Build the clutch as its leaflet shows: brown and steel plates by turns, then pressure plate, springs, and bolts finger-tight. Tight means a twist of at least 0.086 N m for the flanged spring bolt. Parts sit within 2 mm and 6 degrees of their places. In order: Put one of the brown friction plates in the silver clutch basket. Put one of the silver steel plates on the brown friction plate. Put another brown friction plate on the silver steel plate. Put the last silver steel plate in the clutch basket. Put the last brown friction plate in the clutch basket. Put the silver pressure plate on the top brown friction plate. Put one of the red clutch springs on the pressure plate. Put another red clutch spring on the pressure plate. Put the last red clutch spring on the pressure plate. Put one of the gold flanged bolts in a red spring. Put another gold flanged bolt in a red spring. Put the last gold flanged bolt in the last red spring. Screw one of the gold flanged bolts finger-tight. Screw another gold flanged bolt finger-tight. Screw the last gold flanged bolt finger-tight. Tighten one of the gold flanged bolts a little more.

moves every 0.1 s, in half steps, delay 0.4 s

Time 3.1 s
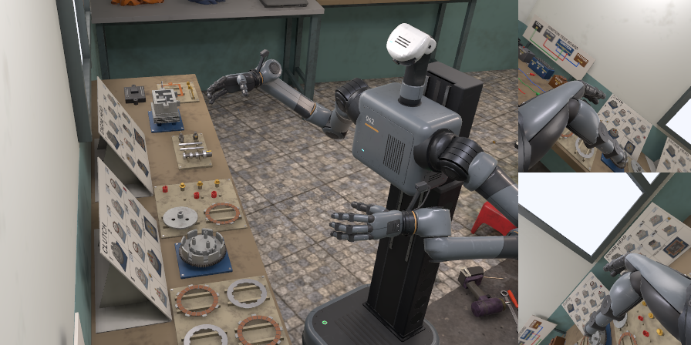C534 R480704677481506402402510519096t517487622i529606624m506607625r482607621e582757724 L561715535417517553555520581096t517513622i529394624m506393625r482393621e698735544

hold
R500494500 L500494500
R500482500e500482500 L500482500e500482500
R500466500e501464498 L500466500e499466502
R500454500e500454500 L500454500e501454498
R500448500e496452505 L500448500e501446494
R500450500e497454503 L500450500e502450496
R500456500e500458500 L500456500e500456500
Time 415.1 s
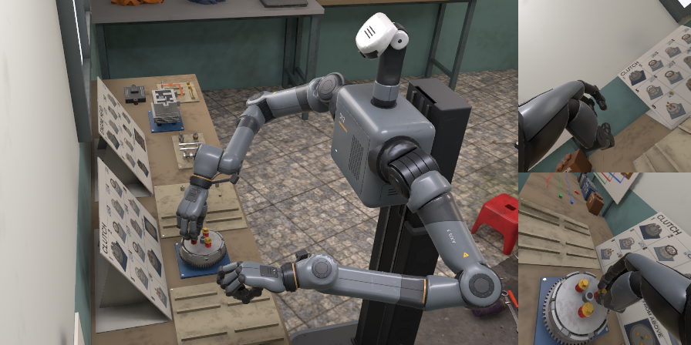C534 R462763568498600495457494410007t517536623i524557625m506560625r487540566e510716675 L490736485435576496575565504013t517474608i526433610m506456575r487460567e627723480

R500504500502558500500t501505499r500500499
R498504500500558500500
R498504500500558500500t502507498i500497499m500494498
R498504500502558500500
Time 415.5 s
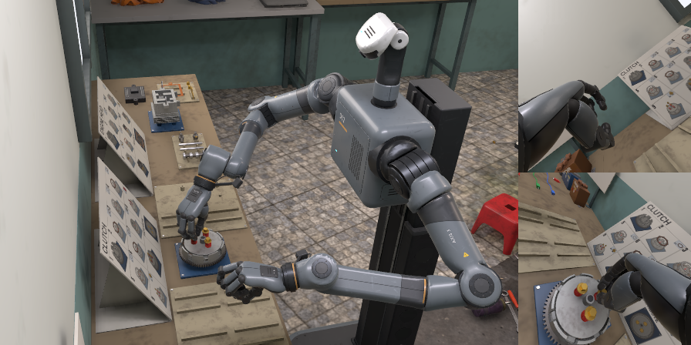C534 R462763568497600495442495419006t517536623i524556624m506560624r487540564e512720674 L490736485435576496575565504013t517474608i526433610m506456575r487460567e627723480

R498504502502554500500t502510497i500495499r500501499
R498504502500534500500
Rt501511496i500495498m500493497r500501498
Rt502512496i500495498m500492497
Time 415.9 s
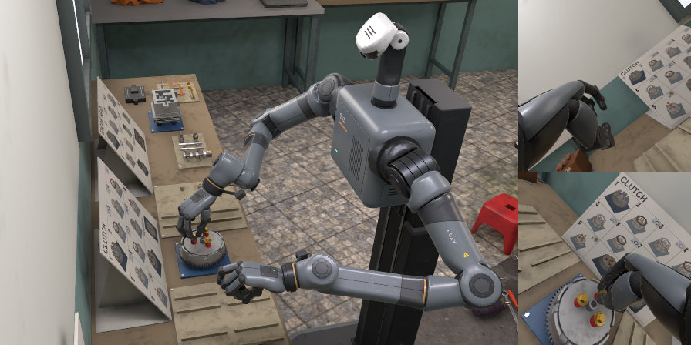C534 R462763568495600497411494455006t516536623i524555624m506560624r487540563e514728667 L490736485435576496575565504013t517474608i526433610m506456575r487460567e627723480

R497504506502502498500t502513496m500491497
Rt501514495i499494497r500500499
hold
R500500502500500500500t501516494i499493497m500490496r500500499
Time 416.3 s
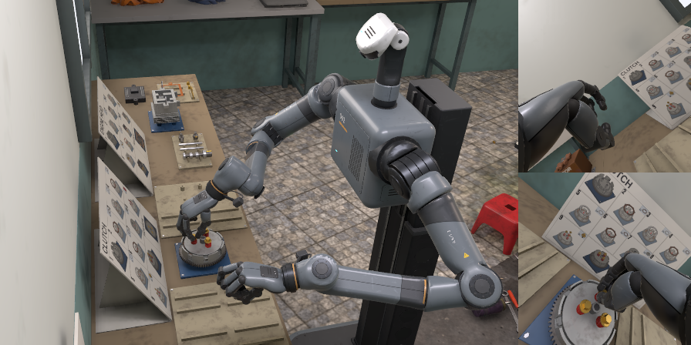C534 R462763567494600498404494474004t517537623i524553624m506560625r487541562e515732661 L490737485435576496575565504013t517474608i526433610m506456575r487460567e627723480

hold
Rt501517493i499491496m500489495r500500499
hold
R500500500500500500500t501519493i499490496m500488495r500500499
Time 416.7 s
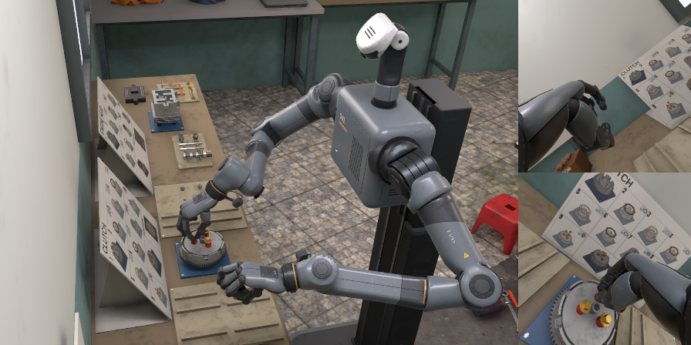C534 R462763567495600499404495474003t517537623i524554624m506560625r487542560e515732661 L490737485435576496575565504013t517474608i526433610m506456575r487460567e627723480

Rt502520492
Rm500487494r500501499
Rt502522491i499489495m500486494r500501499
hold
R500500504t501511496i500495498m500493497
R497502506t500499500i500501500m500501500r500499501
R497504506500502498500
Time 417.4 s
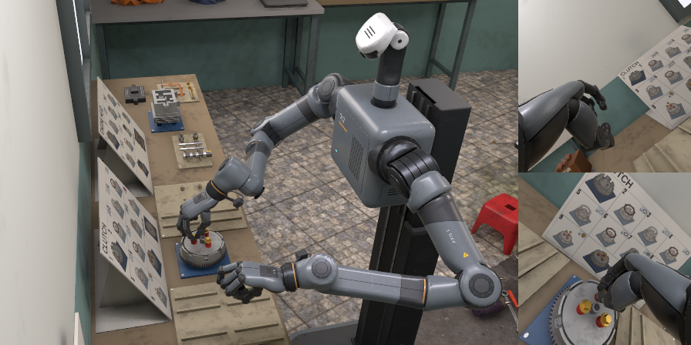C534 R462763567494600499404494474002t517538623i524553624m506560625r487543558e515732661 L490737485435576496575565504013t517474608i526433610m506456575r487460567e627723480

Rt500498500i500502500m500502500
R497502506t500498500i500503500m500503500
Rt499497500i500504500m500504500
Rt499492500i501511500m500506500r500499503
R500502502t499491500i501512500m500503500r500499505
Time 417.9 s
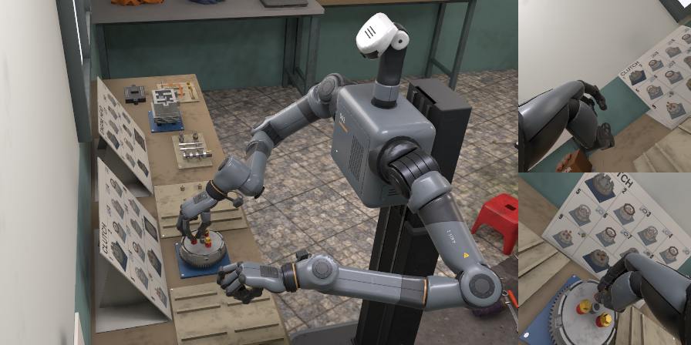C534 R462763567494600499404494474005t518536623i524554624m506560625r487542559e515732661 L490736485435576496575565504013t517474608i526433610m506456575r487460567e627723480

Rt499492500i501508500r500499505
Rt499496501i500502500r500500504
Rr500500503
hold
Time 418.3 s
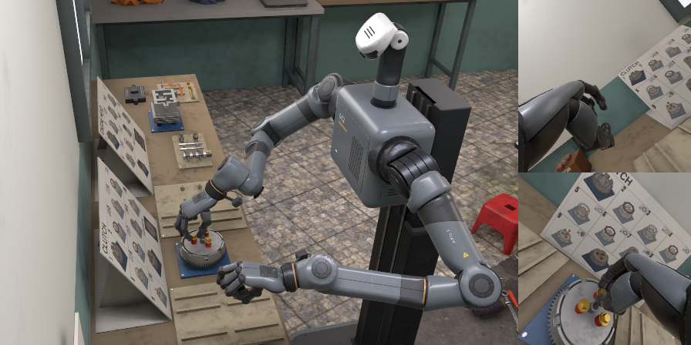C534 R461763568495600499403495474014t517532623i525560624m506565625r487541560e515732661 L490737485435576496576565504013t517474608i526433610m506456575r487460567e627723480

R500498500t500498501
R500496500
R500492500
R500490500t500501500
R500492500
